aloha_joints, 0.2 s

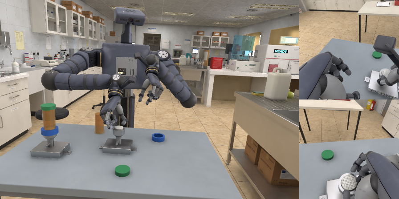R joints 70 27 -82 106 28 -91 128, 593 -54 92, 33 35 -88, 73 -69 0, 27, tips 16 17 107, 16 75 108, 6 44 66, -10 42 58, -22 40 54. L joints 48 22 -43 129 22 -109 93, 506 58 185, 23 -44 -87, -89 -45 0, 25, tips 16 -18 124, 16 -73 125, 6 -44 73, -10 -40 65, -21 -39 59. Torso joints 690. Base. Camera 1373 -81 408, -95 18 -24, 17 98 5
[0.833, 0.385, -0.751, 2.245, 0.376, -1.908, 1.615, 0.26, 0.016, -0.018, 0.124, 0.016, -0.073, 0.125, 0.006, -0.044, 0.073, -0.010, -0.040, 0.065, -0.021, -0.039, 0.059, 1.229, 0.471, -1.428, 1.851, 0.481, -1.594, 2.238, 0.28, 0.016, 0.017, 0.107, 0.016, 0.075, 0.108, 0.006, 0.044, 0.066, -0.010, 0.042, 0.058, -0.022, 0.040, 0.054, 0.690, 0.000, 0.000, 0.000]

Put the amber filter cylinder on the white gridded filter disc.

[0.833, 0.385, -0.752, 2.245, 0.376, -1.909, 1.615, 0.36, 0.015, -0.013, 0.124, 0.016, -0.081, 0.125, 0.006, -0.044, 0.074, -0.010, -0.040, 0.066, -0.021, -0.039, 0.060, 1.247, 0.506, -1.397, 1.891, 0.507, -1.632, 2.233, 0.35, 0.015, 0.012, 0.113, 0.015, 0.084, 0.115, 0.006, 0.044, 0.070, -0.010, 0.041, 0.061, -0.022, 0.040, 0.056, 0.690, 0.000, 0.000, -0.001]
